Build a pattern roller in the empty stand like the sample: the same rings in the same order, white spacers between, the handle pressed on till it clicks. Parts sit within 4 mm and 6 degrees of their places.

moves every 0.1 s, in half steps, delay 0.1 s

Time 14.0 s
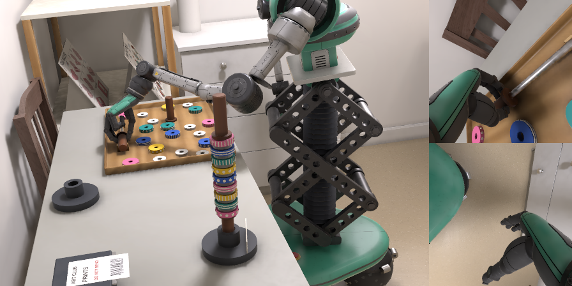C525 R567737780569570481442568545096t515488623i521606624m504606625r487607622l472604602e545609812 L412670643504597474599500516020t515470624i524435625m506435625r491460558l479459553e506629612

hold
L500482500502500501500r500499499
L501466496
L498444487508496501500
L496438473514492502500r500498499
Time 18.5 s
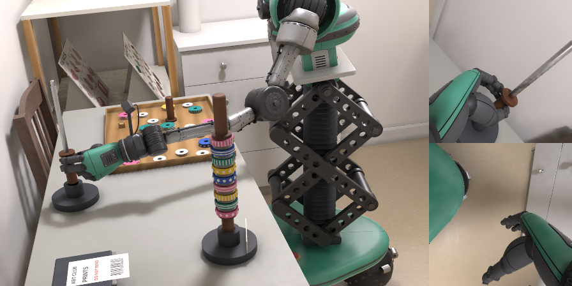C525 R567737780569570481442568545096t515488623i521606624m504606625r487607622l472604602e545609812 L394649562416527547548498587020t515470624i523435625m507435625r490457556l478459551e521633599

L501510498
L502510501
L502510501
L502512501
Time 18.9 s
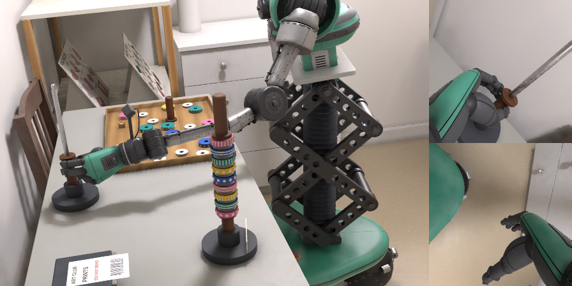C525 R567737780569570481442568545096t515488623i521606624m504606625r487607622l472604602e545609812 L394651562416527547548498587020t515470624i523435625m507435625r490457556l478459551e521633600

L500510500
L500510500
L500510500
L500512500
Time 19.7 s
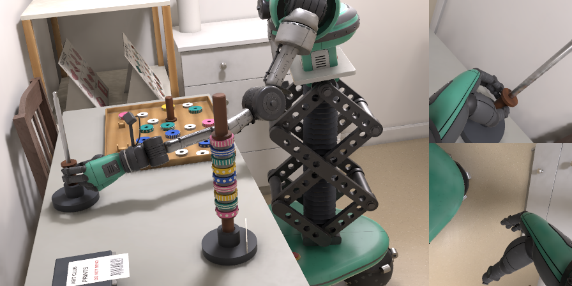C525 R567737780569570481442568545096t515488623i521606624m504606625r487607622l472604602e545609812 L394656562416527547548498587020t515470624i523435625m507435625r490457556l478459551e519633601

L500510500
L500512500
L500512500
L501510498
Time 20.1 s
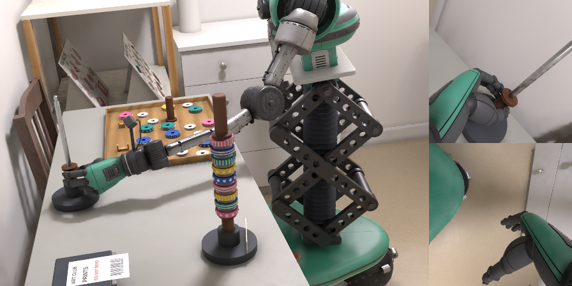C525 R567737780569570481442568545096t515488623i521606624m504606625r487607622l472604602e545609812 L394659562416527547549498587020t515470624i523435625m507435625r490457556l478459551e518633602

L501510498
L500510500
L502514501501500498500
L502518501
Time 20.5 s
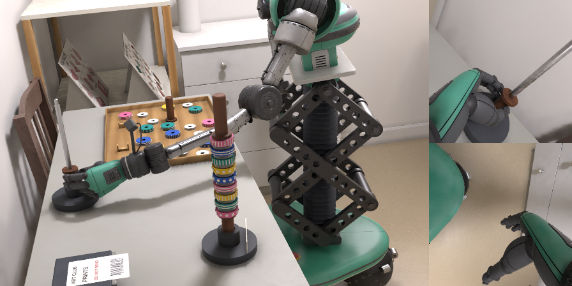C525 R567737780568570481442568545096t515488623i521606624m504606625r487607622l472604602e545609812 L394660562416527547549499587020t516470624i524435625m507435625r490457556l478459551e517632603

L498500499500500500500
L499500502
L499500502501500498500
hold
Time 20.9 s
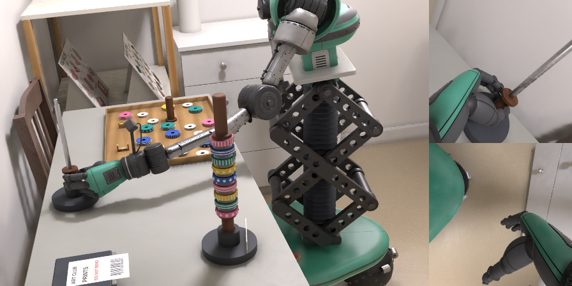C525 R567737780569570481442568545096t515488623i521606624m504606625r487607622l472604602e545609812 L394660562416526547549499587020t516470624i523435625m507435625r490457556l478459551e517632603

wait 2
L500502500t502479493i499510497m498512495
Lt501490497i499504499m499506498
Lt500501500i500499500m501500500
L501502503m501499500
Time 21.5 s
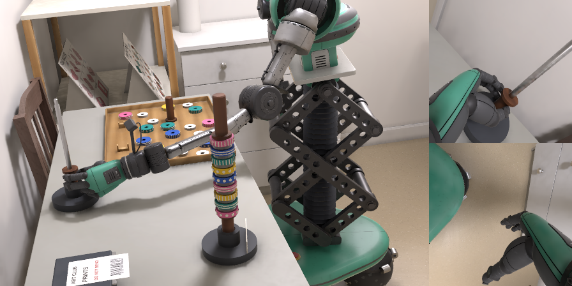C525 R567737780569570481442568545096t515488623i521606624m504606625r487607622l472604602e545609812 L394660562416527547548498587021t516471624i523435625m507435625r490457556l478459551e517632603

Lt500501500i500498500m500498500
Lt500502500i500498500m500498500
Lt500504500i500497500m500497500
Lt499510500i500491500m500490499r500502504l500500503
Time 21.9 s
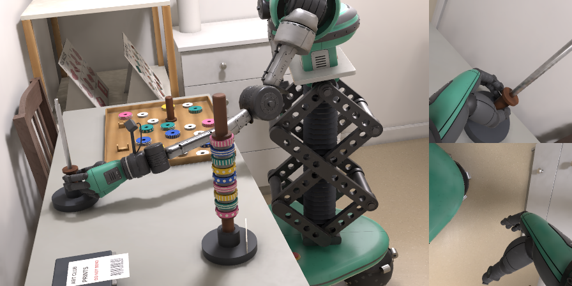C525 R567737780569570481442568545096t515488623i521606624m504606625r487607622l472604602e545609812 L394661562416527547548498587026t516473624i524432625m507432626r490457556l478459551e518633603

Lt499510500i500491500l500501503
Lm499493500r500502507l501502506
Lr500500504l500501504
Lr500500504l500500503
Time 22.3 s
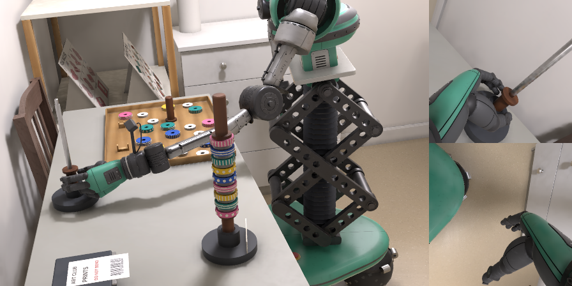C525 R567737780569570481442568545096t515488623i521606624m504606625r487607622l472604602e545609812 L394661562416527547548498587045t515483624i524423625m507422625r490459561l479460555e518633603

Ll500500502
L511494493m500501500r500500502
L526488485r500500502
L543480478l500500501
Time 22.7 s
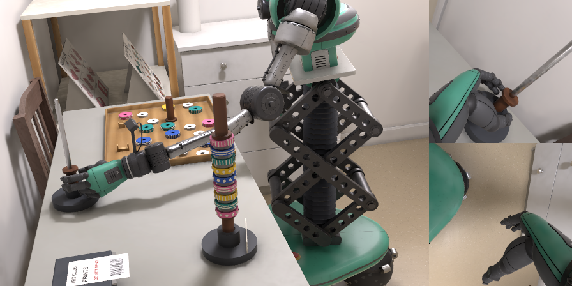C525 R567737780569570481442568545096t515488623i521606624m504606625r487607622l472604602e545609812 L395660562416527547548498587046t515483624i524423625m507422625r490459564l478460558e518633602

L554474476r500501501
L551472479
L540474481l501501501
L522482490
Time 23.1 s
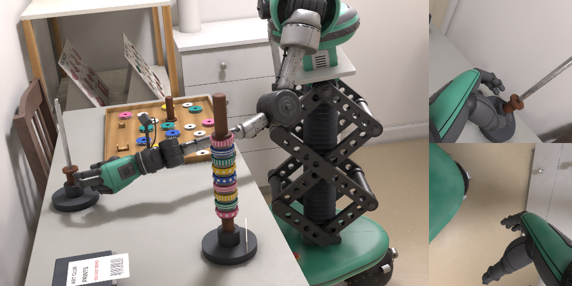C525 R567737780569570481442568545096t515488623i521606624m504606625r487607622l472604602e545609812 L405655557416527547548498588046t515483624i524423625m507423625r490460566l478460559e529636598

L509492497
hold
hold
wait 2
L501500498
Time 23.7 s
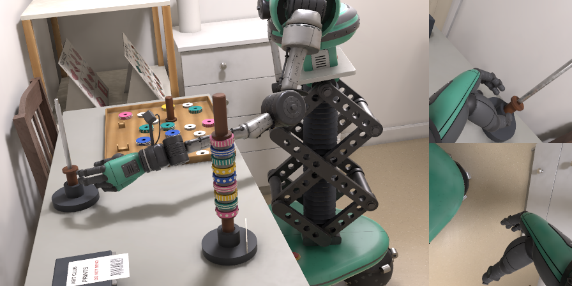C525 R567737780569570481442568545096t515488623i521606624m504606625r487607622l472604602e545609812 L407653556416527547548498588046t515483624i524423625m507423625r490460566l479461560e532636597

hold
L501500498
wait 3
Lt500505501i499494501m499506497
Lt500514502i496484502m498522485
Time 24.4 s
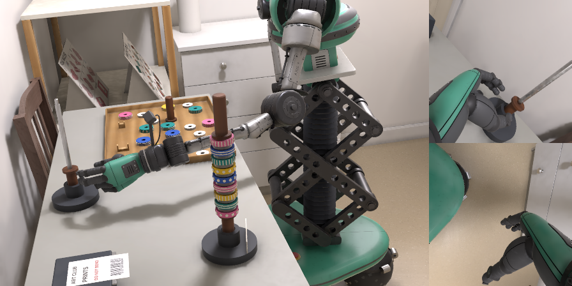C525 R567737780569570481442568545096t515488623i521606624m504606625r487607622l472604602e545609812 L407654556416527547548498588046t515483624i524423625m507423625r490460566l479461560e532636597

Lt500523500i495476500m499532465
Lt500523498i494479497m501525457
Li495488496m501512466
Lt500508498m501502486
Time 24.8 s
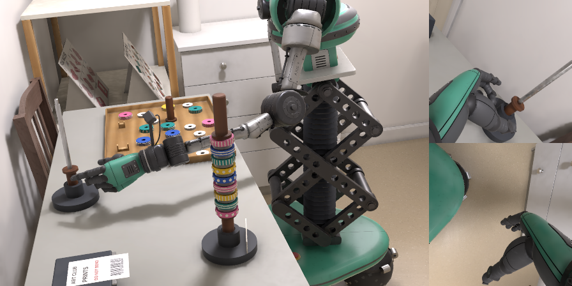C525 R567737780569570481442568545096t515488623i521606624m504606625r487607622l472604602e545609812 L407654556416527547548498588063t515504625i519399626m505454592r490460566l479461560e532636597

Lm500501494
Lm500500497
hold
hold
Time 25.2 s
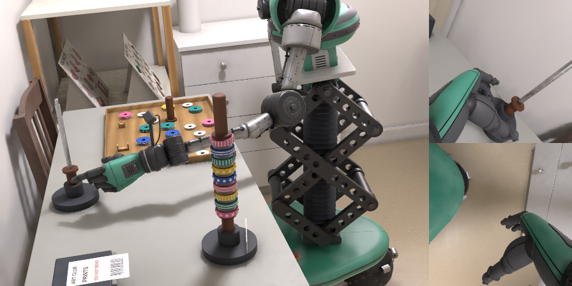C525 R567737780569570481442568545096t515488623i521606624m504606625r487607622l472604602e545609812 L407654556416527547548498588069t515512623i516399625m506457576r490460566l479461560e532636597

L504484514498504493500t500490501i499504500
L507468530494508487500t500484501i499510500
L512454546488512479500t500484501i500510500
L516452556485512474500t500486501
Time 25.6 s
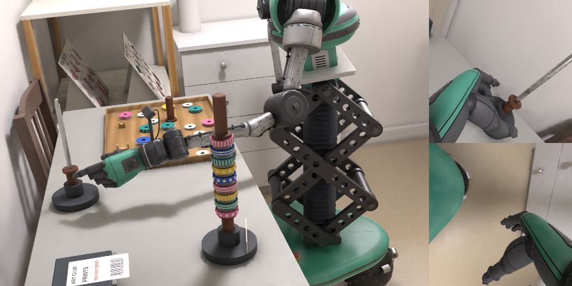C525 R567737780569570481442568545096t515488623i521606624m504606625r487607622l472604602e545609812 L408651558418531549550498586058t515504624i515404627m506456575r490460566l479461560e535636595

L517454562482514471500t500493500i500506499
L517464564482514471500t500494500i500503500
L517478564480516472500t500496500i500504500
L517488564480516472500i500505500
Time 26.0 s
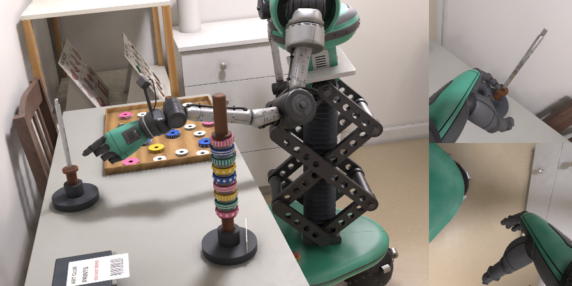C525 R567737780569570481442568545096t515488623i521606624m504606625r487607622l472604602e545609812 L412643571431551551558497582041t515491624i515413625m506456575r490460566l479461560e539635592

L517500564479516474500t500495500i500506500m500500499l500500499
L516510566479516474500t500500499i500501500m500500499l500499500
L516524566476516475500t500497500i500504500
L514534566476516475500t500502500i500500499m500500501
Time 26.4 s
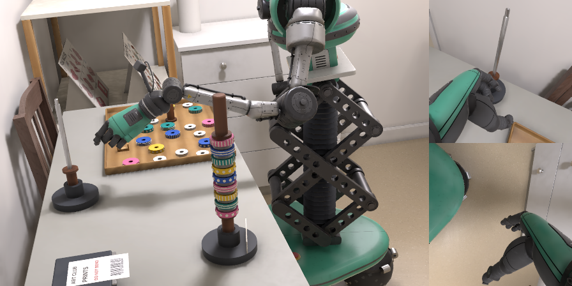C525 R567737780569570481442568545096t515488623i521606624m504606625r487607622l472604602e545609812 L416643584447570548565498576034t515486624i515418626m506456574r490460566l479461559e539633590

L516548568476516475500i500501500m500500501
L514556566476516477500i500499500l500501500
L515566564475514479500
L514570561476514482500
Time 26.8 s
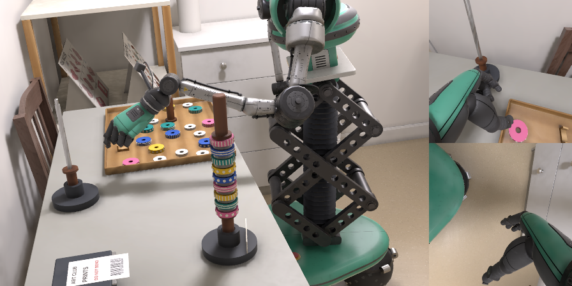C525 R567737780569570481442568545096t515488623i521606624m504606625r487607622l472604602e545609812 L420653597465585539573499568035t515488624i515419625m506456575r490460566l479460560e538633590

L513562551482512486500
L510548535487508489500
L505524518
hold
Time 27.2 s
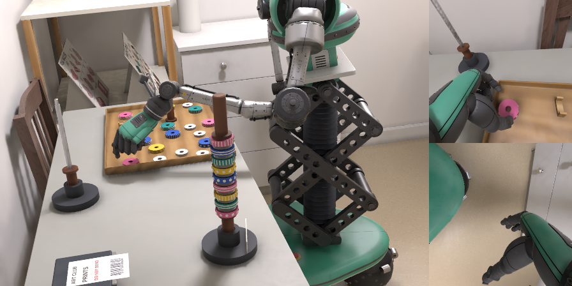C525 R567737780569570481442568545096t515488623i521606624m504606625r487607622l472604602e545609812 L423665607477593529578500562036t515488624i515419625m506456575r490460566l479461560e537635592

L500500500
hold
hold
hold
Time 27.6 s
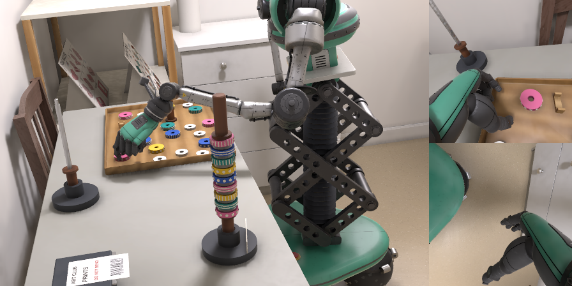C525 R567737780569570481442568545096t515488623i521606624m504606625r487607622l472604602e545609812 L423667607478593529578500562036t515488624i515419625m506456575r490460566l479461560e537635593

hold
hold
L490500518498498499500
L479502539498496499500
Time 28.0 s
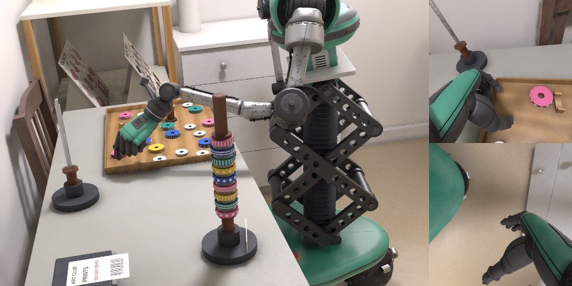C525 R567737780569570481442568545096t515488623i521606624m504606625r487607622l472604602e545609812 L423667607478593529578500562036t515488624i515419625m506456575r490460566l479461560e537635593

L468506561500492500500
L463506570500490500500e454512546
L466504565500490500500e457508543
L474502548498492499500
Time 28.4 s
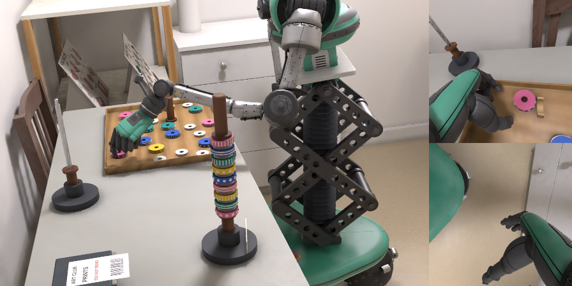C525 R567737780569570481442568545096t515488623i521606624m504606625r487607622l472604602e545609812 L418668618477593527575500566036t515488624i515419625m506456575r490460566l479461560e530637600

L486502525
hold
hold
hold
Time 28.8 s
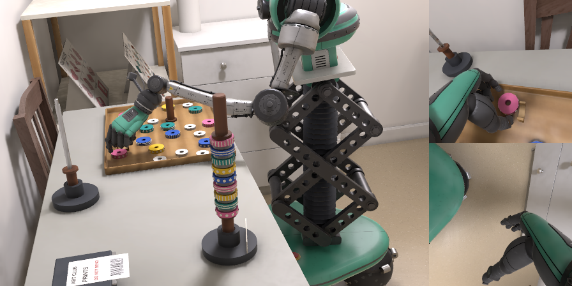C525 R567737780569570481442568545096t515488623i521606624m504606625r487607622l472604602e545609812 L414668624476594526573500568036t515488624i515419625m506456575r490460566l479461560e525638605

L500498500499508502500
L498496499499518502500
L498494499500530500500
L497494497500536500500
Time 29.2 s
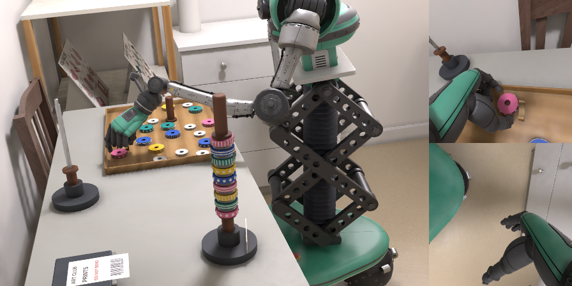C525 R567737780569570481442568545096t515488623i521606624m504606625r487607622l472604602e545609812 L414668624478594527578501562036t515488624i515419625m506456575r490460566l479461560e525637604

L496492499500540500500
L496492499500540500500
L496492501500540500500
L496492501502540501500
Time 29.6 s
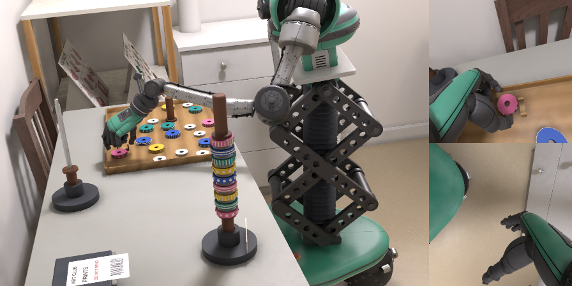C525 R567737780569570481442568545096t515488623i521606624m504606625r487607622l472604602e545609812 L413666624486594532592500538036t515488624i515419625m506456575r490460566l479461560e525634598

L496492501502542501500
L496492499500542500500
L497494501500540500500
L497494501500540500500
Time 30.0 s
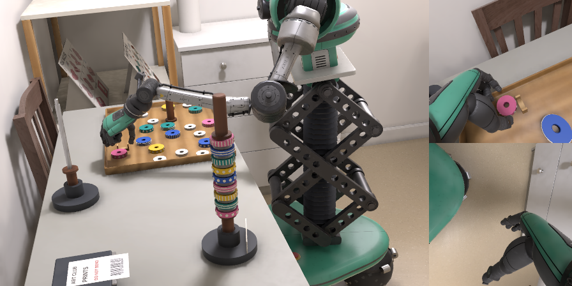C525 R567737780569570481442568545096t515488623i521606624m504606625r487607622l472604602e545609812 L413665625496594535599500510036t515488624i515419625m506456575r490460566l479461560e522629594

L497494501500540500500
L496492501500540500500
L496492501500540500500
L496492501500540500500
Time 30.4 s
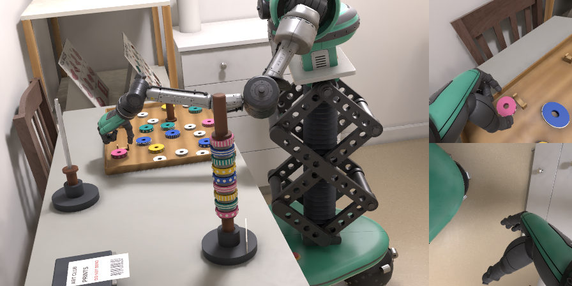C525 R567737780569570481442568545096t515488623i521606624m504606625r487607622l472604602e545609812 L412664625506593535598500483036t515488624i515419625m506456575r490460566l479461560e517626593

L496494501500540500500
L495494503500540500500
L497500503500540500500
L497508501500536500500
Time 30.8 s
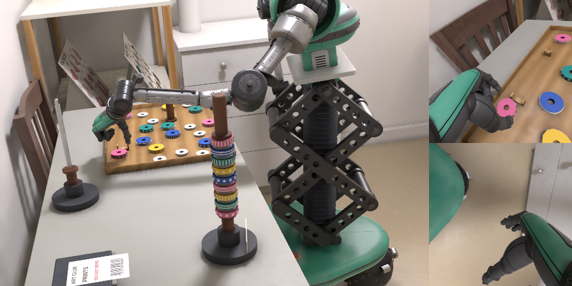C525 R567737780569570481442568545096t515488623i521606624m504606625r487607622l472604602e545609812 L412663625515593532590500456036t515488624i515419625m506456575r490460566l479461560e510622596

L497524501500528500500
L497532501500518500500
L499524502
hold
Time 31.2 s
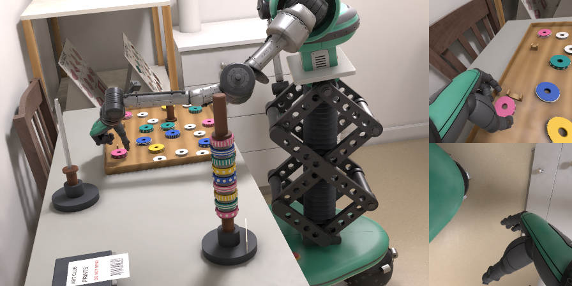C525 R567737780569570481442568545096t515488623i521606624m504606625r487607622l472604602e545609812 L412667625521593529580501441036t515488624i515419625m506456575r490460566l479461560e502618601

hold
hold
L501504498
L501508498
L501510498498500499500
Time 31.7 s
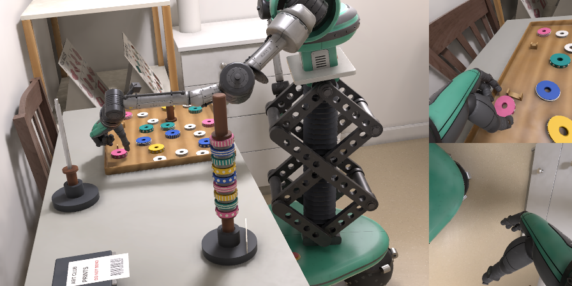C525 R567737780569570481442568545096t515488623i521606624m504606625r487607622l472604602e545609812 L412668625521593529581500441036t515488624i515419625m506456575r490460566l479461560e502618602

L499510497
L499512497
L500512500
L500510500
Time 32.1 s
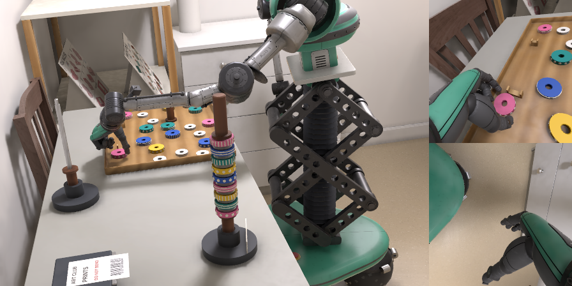C525 R567737780569570481442568545096t515488623i521606624m504606625r487607622l472604602e545609812 L412670625521593528580500441036t515488624i515419625m506456575r490460566l479461560e501618603

L501512498
L501512498
L500512500
L500510500
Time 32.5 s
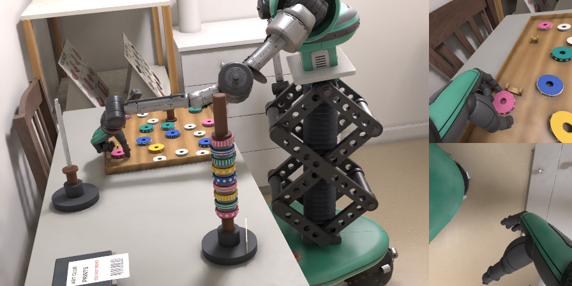C525 R567737780569570481442568545096t515488623i521606624m504606625r487607622l472604602e545609812 L412673625521593528580500441036t515488624i515419625m506456575r490460566l479461560e501618604

L500500500
hold
hold
hold
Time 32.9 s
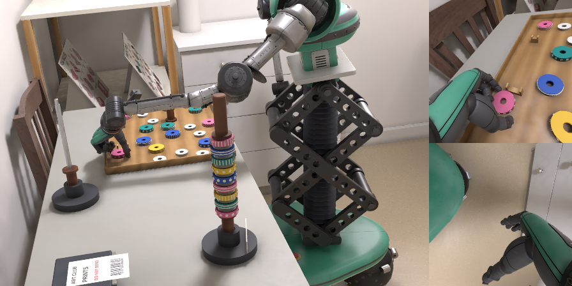C525 R567737780569570481442568545096t515488623i521606624m504606625r487607622l472604602e545609812 L412673625521594528580499441036t515488624i515419625m506456575r490460566l479461560e501618604

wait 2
Lt500496500i500503500
L500502500t500495500i500505500
L500504500i500505500
L499504502499502502500t499495500i500505500
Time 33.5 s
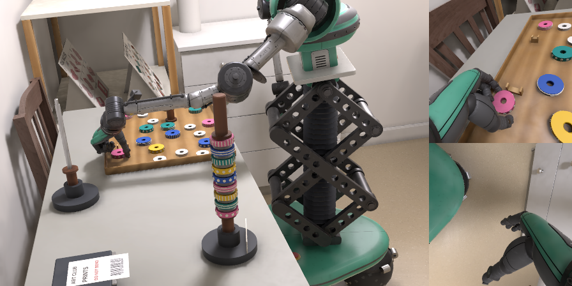C525 R567737780569570481442568545096t515488623i521606624m504606625r487607622l472604602e545609812 L412673624521593528581500441033t516487624i515422625m506456575r490460566l479461560e501618604

Li500505500
Li500505500
Lt499495500i500505500
L500500500i500505500
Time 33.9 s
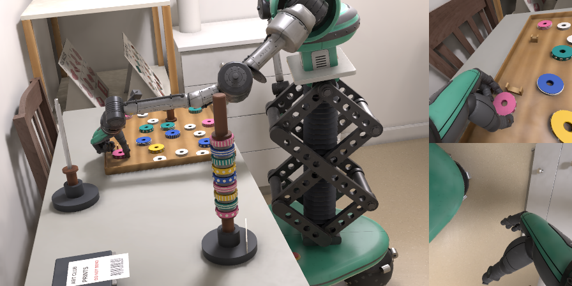C525 R567737780568570481442568545096t515488623i521606624m504606625r487607622l472604602e545609812 L412673625521594528580500440030t516486625i515427625m506456575r490460566l479461560e501618604

L501478498500496500500t499494500i500505500
L501454492500492500500t499498499i500503499
L502436475502482501500t501494499i501507498m500500498r500499498l500499498
L506436462502474501500t501496500i500505499m500500497r500500497l501500497
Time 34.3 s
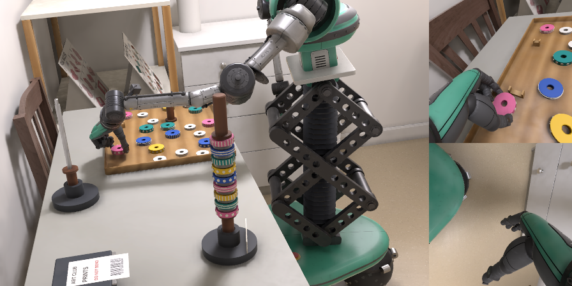C525 R567737780569570481442568545096t515488623i521606624m504606625r487607622l472604602e545609812 L411667624520594528582500443028t515485624i515429626m506456575r490460566l479461560e502618602

L506438449502464501500t501494500
L505444447500460500500m500500497r500500497l500500498
L505446445500460500500i501506499m500500497l500499498
L505446445500460500500t501494499i501507499m500500497r500499498
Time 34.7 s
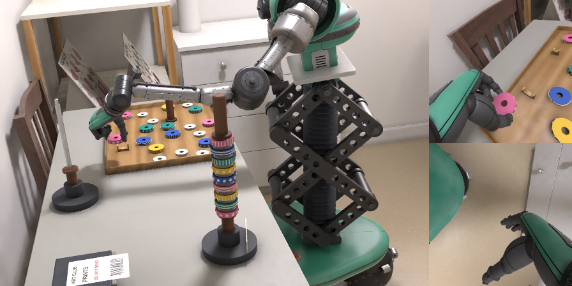C525 R567737780569570481442568545096t515488623i521606624m504606625r487607622l472604602e545609812 L412656614512594533594500466027t515485625i515429626m506456571r490460562l479461556e510619593

L505446445502460501500t501492499i501509498m500500497r500499498l500499498
L505446445502458501500m500500497r500499498l500499498
L505446447500458500500t500493499i500507499m500500497r499499498
L505446447500460500500
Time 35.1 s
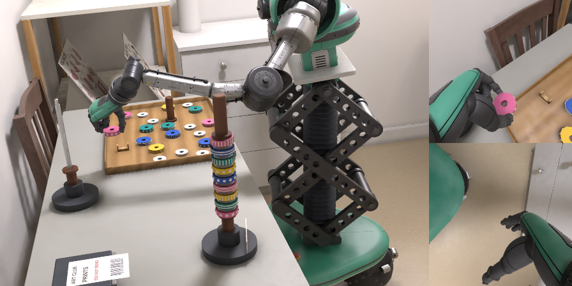C525 R567737780569570481442568545096t515488623i521606624m504606625r487607622l472604602e545609812 L413645602502594535600501494027t516485625i515430625m506456567r490459560l479459554e517617585

L505446447500460500500i501507499
L505446445500460500500i501507499
L505446445500458500500t500495500i501506499m500500501
L505448447502458501500m500500502r500500501l501501501
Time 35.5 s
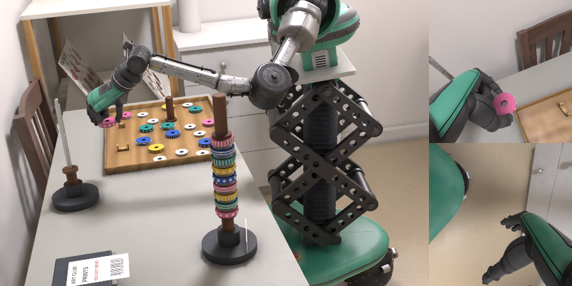C525 R567737780569570481442568545096t515488623i521606624m504606625r487607622l472604602e545609812 L413634591491594534597501522027t516484624i515429626m506456566r490458559l478459554e522614580

L505448447502460501500
L507446447500460500500
L505446447500458500500
L505446447500458500500
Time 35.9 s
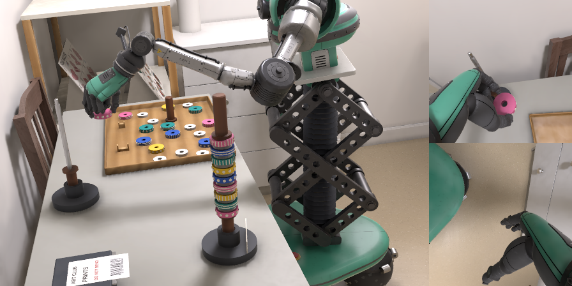C525 R567737780569570481442568545096t515488623i521606624m504606625r487607622l472604602e545609812 L414623580482593531587501549027t515485625i515429626m506456567r490459560l479460554e523610577

L505446447500460500500
L505446447500460500500
L504448449500458500500
L504448449500458500500
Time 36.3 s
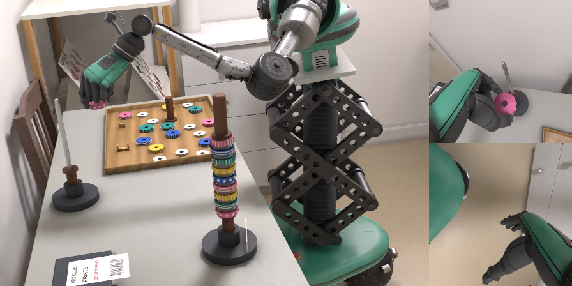C525 R567737780569570481442568545096t515488623i521606624m504606625r487607622l472604602e545609812 L414612569473593525569501572027t515485625i515429626m506456567r490459560l479460554e521606576

L502448450500460500500
L497450453500462500500
L475458467501466498500
L454470485501472498500
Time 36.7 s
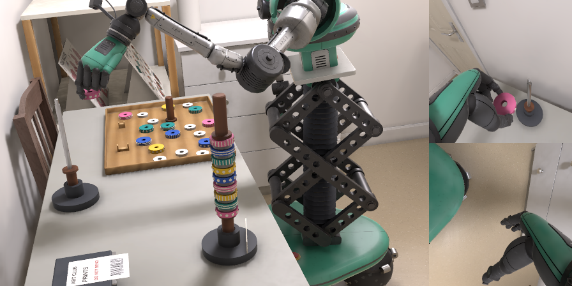C525 R567737780569570481442568545096t515488623i521606624m504606625r487607622l472604602e545609812 L413602559468593516546501589027t515485625i515429626m506456567r490459560l479460554e516601577

L442484504500484500500
L443494515499492502500
L465498512t501493499
Li501507499
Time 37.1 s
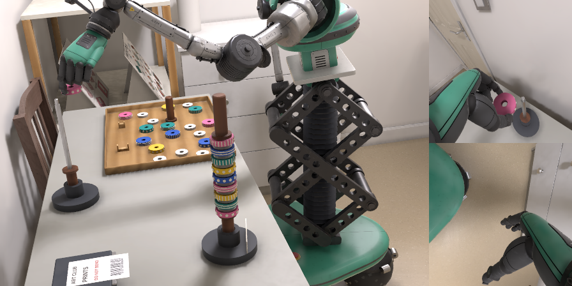C525 R567737780569570481442568545096t515488623i521606624m504606625r487607622l472604602e545609812 L402599559466593513537500593027t515485625i515429626m506456567r490459560l479460554e504596584

L500500500i501506499r500500499
L500500500t500495500
Lr500500501
L488500505r500500501
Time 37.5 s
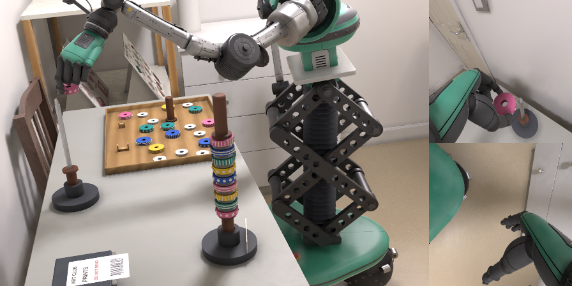C525 R567737780569570481442568545096t515488623i521606624m504606625r487607622l472604602e545609812 L402599559466593513537500593027t516485625i515429626m506456567r490459560l479460554e503595586

L468504508t500494499
L456506511
L456510511
L470514507
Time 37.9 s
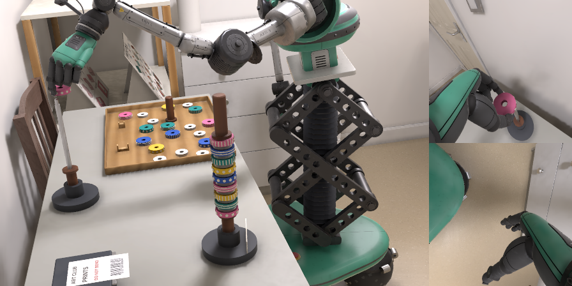C525 R567737780569570481442568545096t515488623i521606624m504606625r487607622l472604602e545609812 L396600561466593513537500593027t515485624i515429626m506456567r490459560l479460555e499593589

L486518504
L498524499
L501530498
L501544498
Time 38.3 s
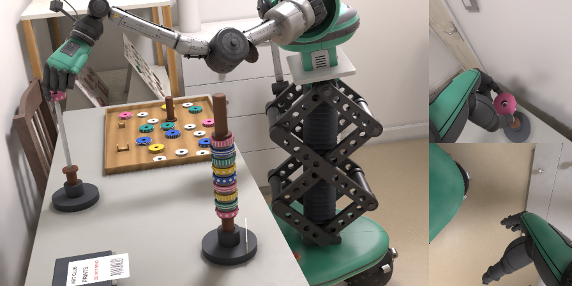C525 R567737780569570481442568545096t515488623i521606624m504606625r487607622l472604602e545609812 L393604562466593513537500593027t515485624i515429626m506456567r490459560l479460555e496592592

L500560500e516526490
L500578500
L501590498
L501598498
